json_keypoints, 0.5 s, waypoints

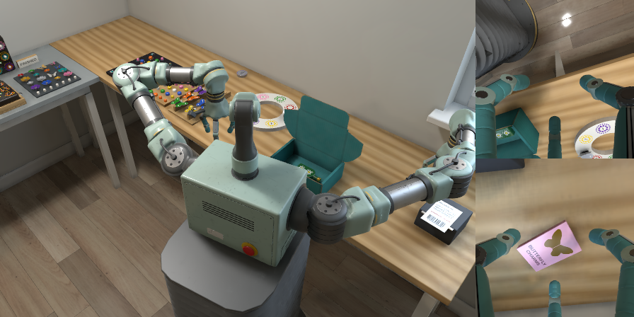R 598 -467 43, -1 0 -100, 80 59 -1, 99, tips 0 -57 147, 50 28 146, -50 29 146. L 331 278 160, 0 1 -100, 7 100 1, 73, tips 0 45 147, 39 -22 146, -38 -22 146. Base. Camera -605 -355 1032, 64 38 -66, 49 -87 -3
{"right": {"points": [599.3, -467.5, 162.8, 550.6, -502.5, 43.2, 646.0, -432.2, 42.4], "thumb": [0.0, -57.4, 146.5], "index": [49.7, 28.4, 146.3], "middle": [-49.5, 28.6, 146.3]}, "left": {"points": [330.3, 277.3, 279.6, 334.0, 324.8, 159.9, 327.5, 231.5, 159.2], "thumb": [0.0, 44.9, 146.7], "index": [39.0, -22.4, 146.3], "middle": [-38.4, -22.1, 146.2]}, "base": [0.0, 0.0, 0.000]}

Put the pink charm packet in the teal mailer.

{"right": {"points": [598.7, -466.0, 148.1, 560.8, -494.2, 28.3, 636.4, -438.5, 28.0], "thumb": [0.0, -44.2, 146.5], "index": [38.4, 22.3, 146.3], "middle": [-38.2, 22.5, 146.3]}, "left": {"points": [329.7, 277.7, 279.7, 333.5, 324.8, 160.0, 327.1, 231.9, 159.4], "index": [38.5, -22.3, 146.9], "middle": [-38.9, -22.0, 146.2]}, "base": [0.0, 0.1, 0.000]}
